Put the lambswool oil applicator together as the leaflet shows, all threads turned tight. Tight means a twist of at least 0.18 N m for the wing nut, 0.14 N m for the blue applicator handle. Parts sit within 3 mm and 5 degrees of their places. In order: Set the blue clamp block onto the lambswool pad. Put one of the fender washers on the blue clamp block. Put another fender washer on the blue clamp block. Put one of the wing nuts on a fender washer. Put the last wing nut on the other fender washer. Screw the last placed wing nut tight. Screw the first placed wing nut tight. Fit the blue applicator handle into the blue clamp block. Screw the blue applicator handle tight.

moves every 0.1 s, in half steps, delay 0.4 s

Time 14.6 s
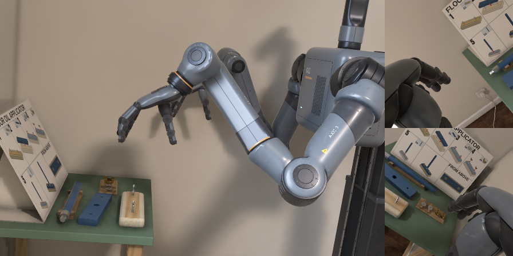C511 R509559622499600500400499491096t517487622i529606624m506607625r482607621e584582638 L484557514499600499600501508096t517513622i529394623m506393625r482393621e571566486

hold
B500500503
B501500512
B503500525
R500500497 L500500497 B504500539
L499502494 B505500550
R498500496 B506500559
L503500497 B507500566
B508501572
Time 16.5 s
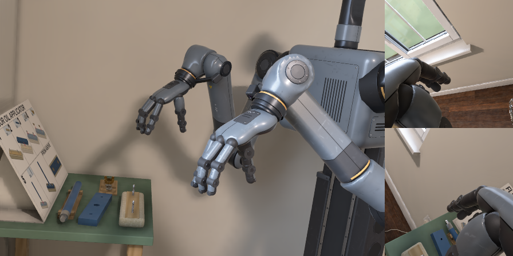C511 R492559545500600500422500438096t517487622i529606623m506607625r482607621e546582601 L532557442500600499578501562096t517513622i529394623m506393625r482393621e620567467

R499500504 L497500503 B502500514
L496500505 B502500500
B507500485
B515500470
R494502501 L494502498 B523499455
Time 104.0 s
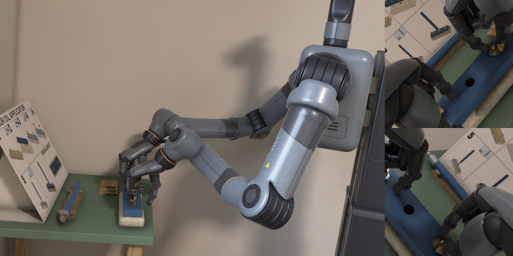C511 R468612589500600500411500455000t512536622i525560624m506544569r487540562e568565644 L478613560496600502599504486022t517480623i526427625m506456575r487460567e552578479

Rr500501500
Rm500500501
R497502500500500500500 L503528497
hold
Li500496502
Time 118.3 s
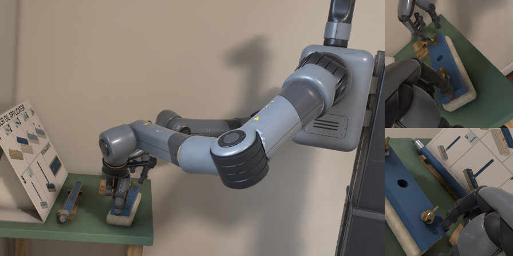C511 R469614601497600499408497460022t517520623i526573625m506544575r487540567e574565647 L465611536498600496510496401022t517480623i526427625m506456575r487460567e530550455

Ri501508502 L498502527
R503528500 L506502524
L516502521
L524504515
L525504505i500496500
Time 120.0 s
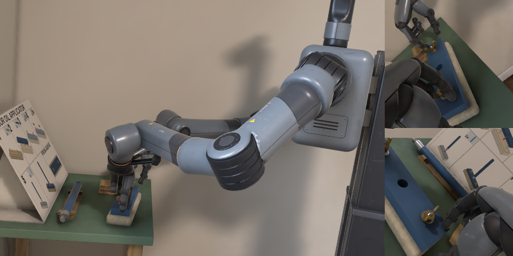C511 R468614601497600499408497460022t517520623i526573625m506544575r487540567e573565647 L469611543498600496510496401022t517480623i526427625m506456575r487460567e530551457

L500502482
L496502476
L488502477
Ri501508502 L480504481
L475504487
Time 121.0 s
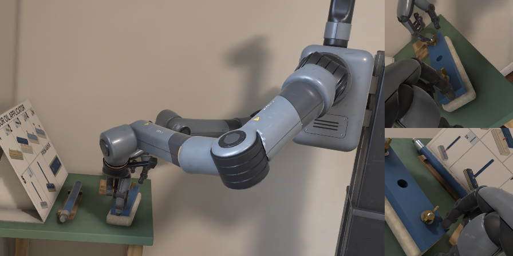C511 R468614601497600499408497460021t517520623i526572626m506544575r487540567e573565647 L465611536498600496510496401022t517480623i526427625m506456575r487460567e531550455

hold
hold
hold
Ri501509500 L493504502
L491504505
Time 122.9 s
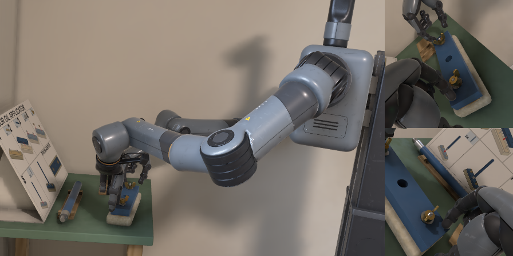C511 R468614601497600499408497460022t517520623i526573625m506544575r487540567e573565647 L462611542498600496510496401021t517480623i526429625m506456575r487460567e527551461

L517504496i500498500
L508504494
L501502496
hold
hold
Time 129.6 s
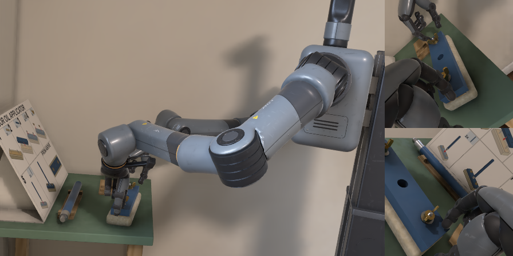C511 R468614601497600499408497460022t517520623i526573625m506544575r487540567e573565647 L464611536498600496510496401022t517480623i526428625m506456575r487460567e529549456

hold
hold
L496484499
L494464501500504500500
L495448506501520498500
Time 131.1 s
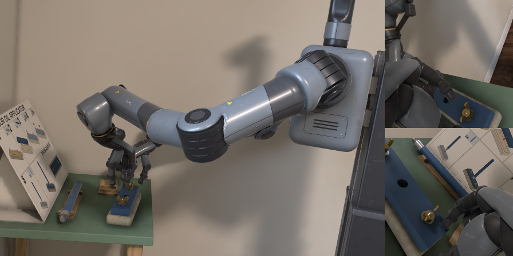C511 R468614601497600499408497460022t517520623i526573625m506544575r487540567e573565647 L464598553499600500440499420022t517480623i526428625m506456575r487460567e512544479

L494510501500502500500
hold
hold
hold
L492504501
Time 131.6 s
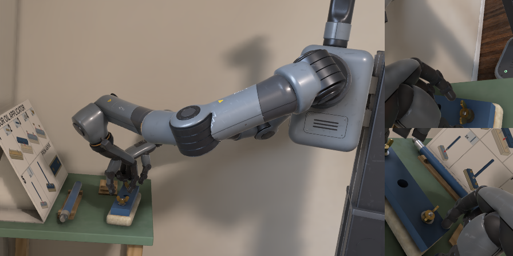C511 R468614601497600499408497460022t517520623i526573625m506544575r487540567e573565647 L464605556500600500426500433022t517480623i526428625m506456575r487460567e510545488

L487506503
Ri501508501 L485506503
L486506504
L485506503
L485506503
L485506503
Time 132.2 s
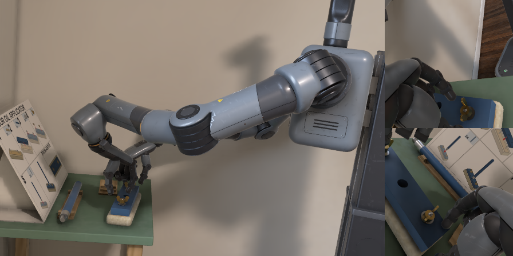C511 R468614601497600499408497460022t517520623i526573625m506544575r487540567e573565647 L462605556500600500426500433022t517480623i526428625m506456575r487460567e509545489

L487506503
L487508503
L489510501
L490510502
L493510502
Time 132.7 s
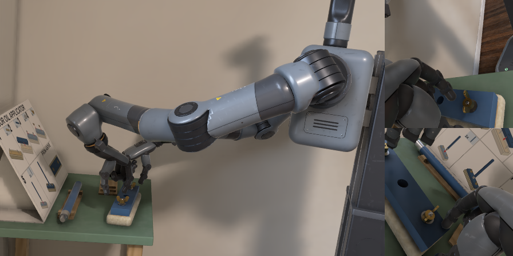C511 R468614601497600499408497460022t517520623i526573625m506544575r487540567e573565647 L460606557500600500426500433022t517480623i526428625m506456575r487460567e508544493

L493512502
L494514501
L494514501
L496514499
L496514499
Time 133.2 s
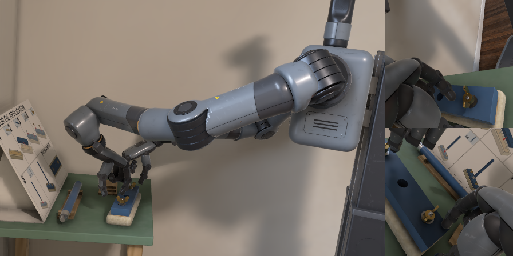C511 R468614601497600499408497460022t517520623i526573625m506544575r487540567e573565647 L459608557500600500426500433022t517480623i526428625m506456575r487460567e508544495

L496514502
L496514502
Ri501507502 L496514502
L494514501
L494514501
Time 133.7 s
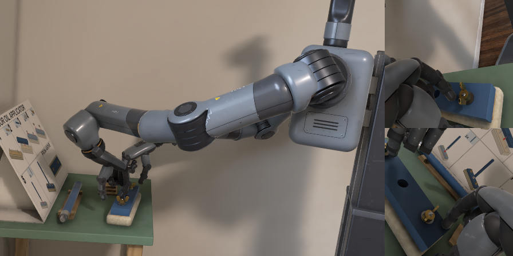C511 R468614601497600499408497460022t517520623i526573625m506544575r487540567e573565647 L458611557500600500426500433022t517480623i526428625m506456575r487460567e508545496

L494504501
hold
Li500499501
hold
Ri501508500
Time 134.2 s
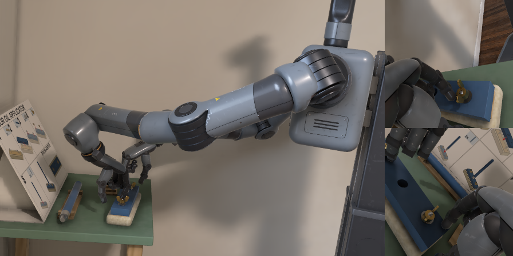C511 R469614601497600499408497460022t517520623i526573626m506544575r487540567e573565647 L459613557500600500426500433022t517480623i526428624m506456575r487460567e509545497

hold
L496504499
L495496493
L496486489
L505488491
L518498494
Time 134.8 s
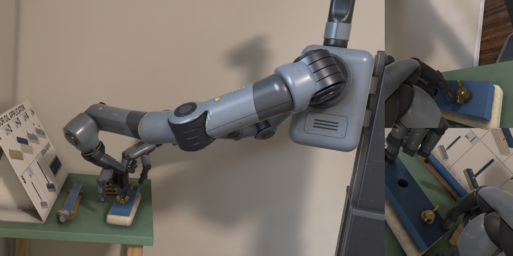C511 R468614601497600499408497460022t517520623i526573624m506544575r487540567e573565647 L458612557500600500426500433022t517480623i526427625m506456575r487460567e509545497

L520502491
L517502483i500501499
Ri501507502 L506504477
L500504472
L489504473i500501500
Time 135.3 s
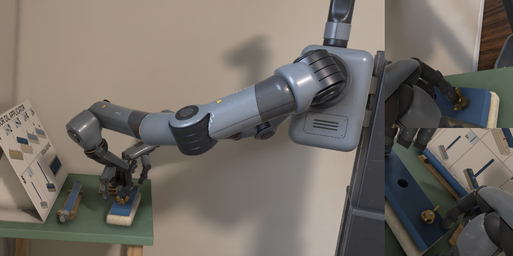C511 R468614601497600499408497460022t517520623i526573624m506544575r487540567e573565647 L462610555499600500426500433022t517480623i526427625m506456575r487460567e510547490

L479504475i500502500
L473504483i500503500
L468504492i500504500
L466504503i500505500
L469504513
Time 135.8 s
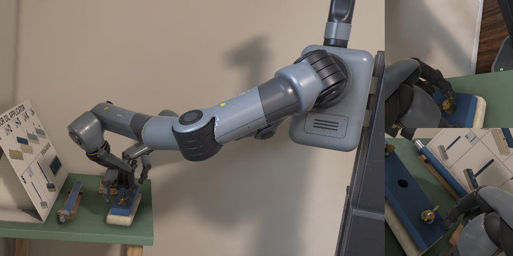C511 R468614601497600499408497460022t517520623i526573625m506544575r487540567e573565647 L462610548500600500426500433023t517480623i526425625m506456575r487460567e511547485

Ri501507501 L476504522i500504499
L485504527
L494504529
L504504529i500499500
L514504524i500497501
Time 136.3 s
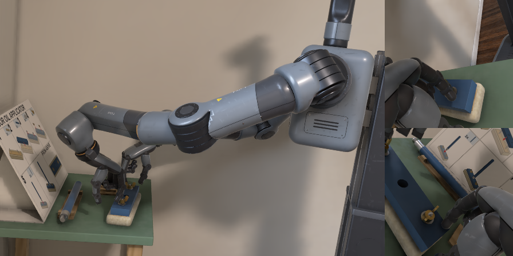C511 R468614601497600499408497460022t517520623i526573625m506544575r487540567e573565647 L456610549500600500426500433021t517480623i526429625m506456575r487460567e508544493

R504530501 L522504518i500496501
L523504506i501494501
L524506496i501493501
L522506487i501492501
L516506477
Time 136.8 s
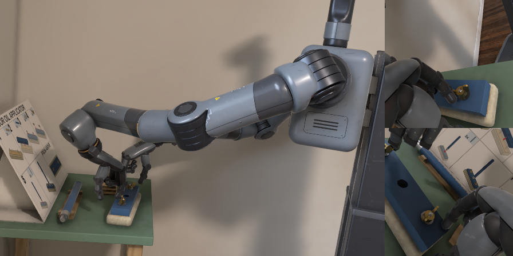C511 R468614601497600499408497460021t517520623i526572625m506544575r487540567e573565647 L458610555500600500426500433019t517480623i525433624m506456575r487460567e509545495

L506504471e504498470
L494504469
L483504473i500501500
L477504478i500503500
L471504488i500504500
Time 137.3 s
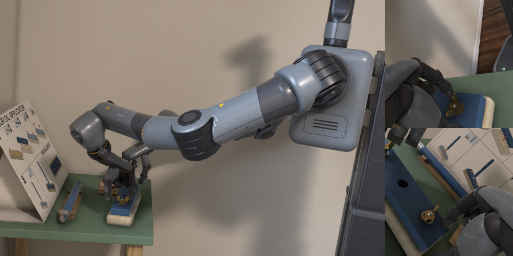C511 R468614601497600499408497460022t517520623i526573625m506544575r487540567e573565647 L463610552499600500426500433024t517480623i526424625m506456575r487460567e511547487

L467504499i500506500
L468504507i499507499
L473504517i499507499
L483504514i500506499
hold
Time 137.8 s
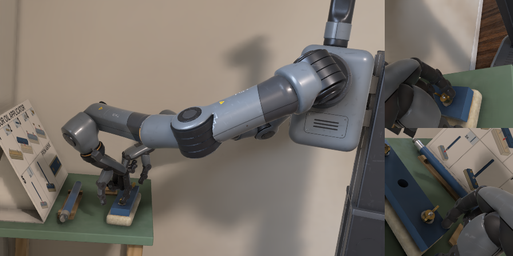C511 R468614601497600499408497460022t517520623i526573625m506544575r487540567e573565647 L459610547500600500426500433024t517480623i526422626m506456575r487460567e510545488

L493504502
hold
Li500499500
Li500498500
L496504502
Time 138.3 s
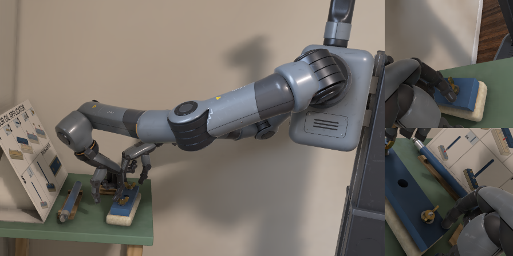C511 R468614601497600499408497460022t517520623i526573625m506544575r487540567e573565647 L456610549500600500426500433020t517480623i526430625m506456575r487460567e508544493

L496504507i500497500
L495504519i500496501
Ri500506501 L497504529
L504504532i501495501
L512504526
L520504517
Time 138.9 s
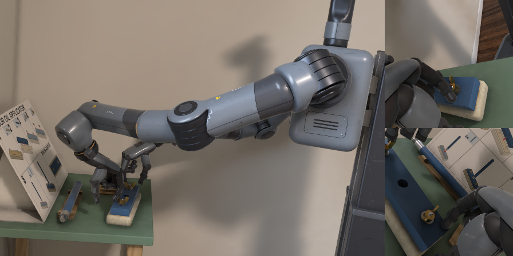C511 R468614601497600499408497460022t517520623i526573625m506544575r487540567e573565647 L455610551500600500426500433020t517480623i526430624m506456575r487460567e508544495

L523504506i501495500
L524504496
L522504487
Ri501507501 L515504479i500497501
L505504473
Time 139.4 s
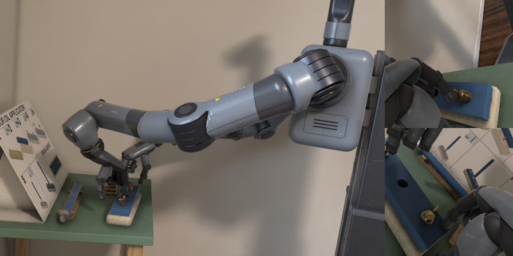C511 R468614601497600499408497460021t517520623i526572625m506544575r487540567e573565647 L460610556500600500426500433021t517480623i526428625m506456575r487460567e509546494

L495504472
L485504474i500502500
L475504480i500504499
L469504487i500505499
Ri500505501 L467504499i500506499
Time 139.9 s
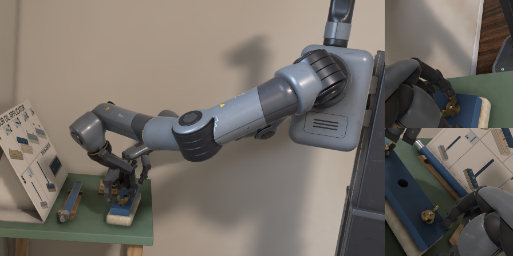C511 R468614601497600499408497460022t517520623i526573625m506544575r487540567e573565647 L463610551500600500426500433024t517480623i526422626m506456575r487460567e512548486

L467502509i499507499
L472504518
L478502526i500505500
L490502534
L501502537i500497501
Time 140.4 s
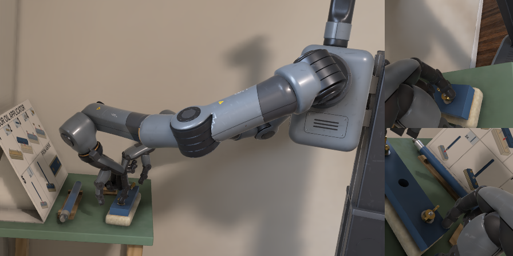C511 R468614601497600499408497460022t517520623i526574625m506544575r487540567e573565647 L457610548500600500426500433023t517480623i526426625m506456575r487460567e510545491

R506530502i500503501 L511502540i501492502
R506530502 L519500539i501486502
L524502530i502483503e503506481
L523504506i501493501e504506470
Ri500501501 L522504489i500499500e509510464
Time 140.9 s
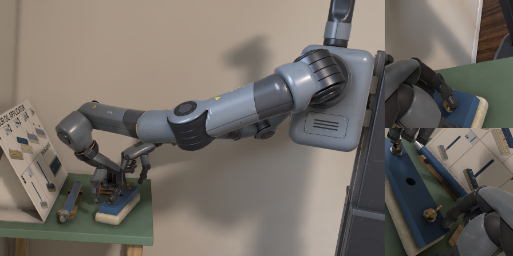C511 R468614601497600500408497460022t517520623i526574625m506544575r487540567e573565647 L456611552500600499426499433015t517480623i525440622m506456575r487460567e509545496

R504530501 L518504478i500502500
Ri500500501 L510504475
Ri500500501 L500502474i500502500
R506530502 L491502474
Ri500499501 L480502478
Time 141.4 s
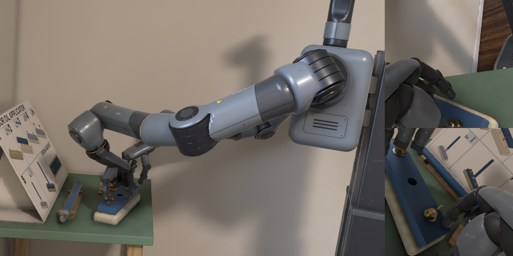C511 R468614601497600499408497460023t517520623i526575625m506544575r487540567e574565647 L463611554499600500426500433024t516482623i526426625m506456575r487460567e510547489

R506530502 L473504488
L471504497
L471504504
L471502513
Ri500499500 L476502522
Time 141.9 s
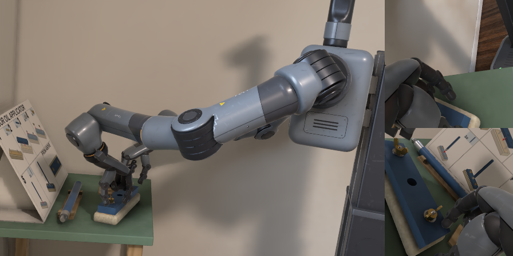C511 R468614600497600499408497460022t517520623i526573626m506544575r487540567e573565647 L461611548500600500426500433022t517480623i526427625m506456575r487460567e511546486

L487502525
L497504526
L505502525
L515502523
L520504517
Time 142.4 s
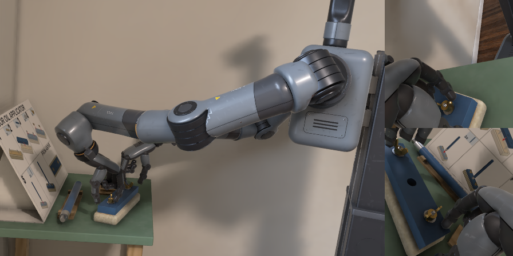C511 R468614600497600499408497460022t517520623i526573625m506544575r487540567e573565647 L455611551500600500426500433022t517480623i526427625m506456575r487460567e508544495

L522504505
Ri500498500 L522502495
L520502485
L515504482
L506502484
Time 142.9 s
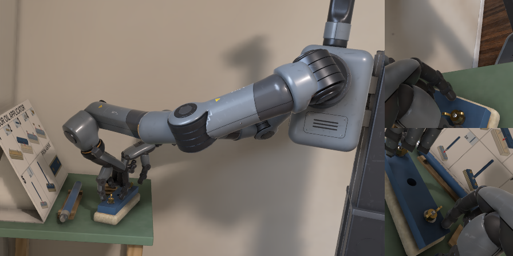C511 R468614600497600499408497460022t517520623i526573625m506544575r487540567e573565647 L460611556500600500426500433022t517480623i526427625m506456575r487460567e509546494

L499502489
hold
hold
Ri500498500
hold
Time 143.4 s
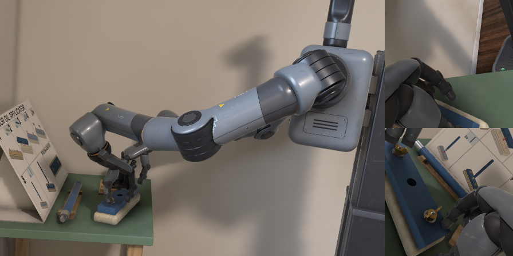C511 R468614600497600499408497460022t517520623i526573625m506544575r487540567e573565647 L463611552500600500426500433022t517480623i526427625m506456575r487460567e512548487

Ri500497500
hold
L499500502
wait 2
L499502502
hold
L497502500
Ri500496500 L495502496
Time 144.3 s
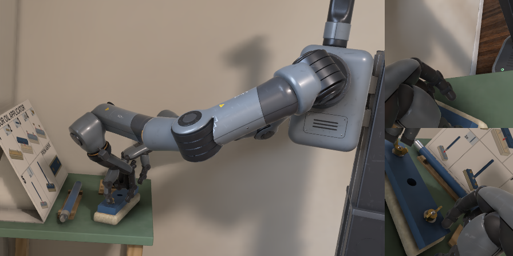C511 R468614600497600499408497460022t517520623i526573625m506544575r487540567e573565647 L464611552500600500426500433022t517480623i526427625m506456575r487460567e512548487

L495504493
L497504495
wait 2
L494502492
L489502485
L484502484
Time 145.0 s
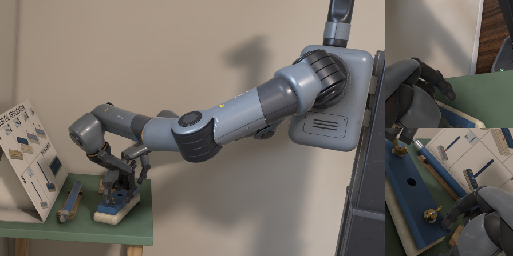C511 R468614600497600499408497460022t517520623i526573625m506544575r487540567e573565647 L463611551500600500426500433022t517480623i526427625m506456575r487460567e512548486

L481502489
L478502495
L477500499
L476500506
L480502509
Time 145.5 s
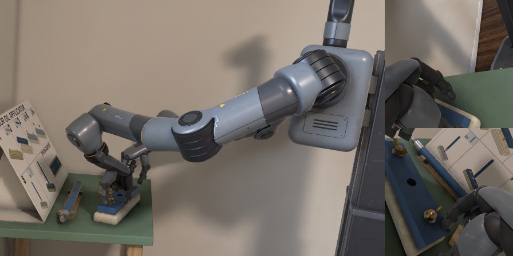C511 R468614600497600499408497460022t517520623i526573625m506544575r487540567e573565647 L461611548500600500426500433022t517480623i526427625m506456575r487460567e511547486

Ri499496501 L486502507
hold
hold
hold
L493504505
